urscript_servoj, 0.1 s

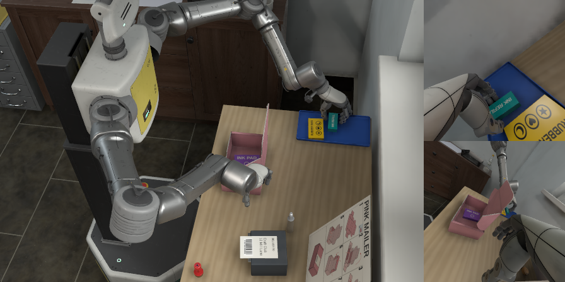R joints 89 84 -103 135 91 -28 -6, 498 -214 914, 0 0 -100, 32 95 0, 80, tips 11 3 134, 25 99 136, 7 99 135, -11 99 132. L joints 71 55 -101 90 37 -39 86, 744 270 760, 0 0 -100, -100 1 0, 44, tips 14 -20 134, 25 -80 135, 7 -80 135, -11 -81 132. Torso joints 667. Base. Camera 631 -1152 2259, -17 63 -76, 98 18 -6
servoj([1.5591, 1.4600, -1.7962, 2.3642, 1.5806, -0.4828, -0.1134]) # right
rq_move(58) # right
set_thumb([0.011, 0.003, 0.134]) # right
set_index([0.025, 0.099, 0.136]) # right
set_middle([0.007, 0.099, 0.135]) # right
set_ring([-0.011, 0.099, 0.132]) # right
servoj([1.2377, 0.9622, -1.7688, 1.5768, 0.6385, -0.6789, 1.4959]) # left
rq_move(148) # left
set_thumb([0.014, -0.020, 0.134]) # left
set_index([0.025, -0.080, 0.135]) # left
set_middle([0.007, -0.080, 0.135]) # left
set_ring([-0.011, -0.081, 0.132]) # left
set_torso([0.667])
set_base([0.000, 0.000, 0.0000])

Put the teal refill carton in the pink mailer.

servoj([1.5591, 1.4591, -1.7960, 2.3630, 1.5819, -0.4830, -0.1142]) # right
set_index([0.025, 0.099, 0.135]) # right
set_middle([0.006, 0.099, 0.135]) # right
servoj([1.2355, 0.9611, -1.7684, 1.5744, 0.6363, -0.6781, 1.4971]) # left
rq_move(152) # left
set_thumb([0.014, -0.023, 0.134]) # left
set_index([0.025, -0.079, 0.135]) # left
set_middle([0.007, -0.079, 0.135]) # left
set_ring([-0.011, -0.079, 0.132]) # left
set_base([0.000, 0.000, -0.0001])
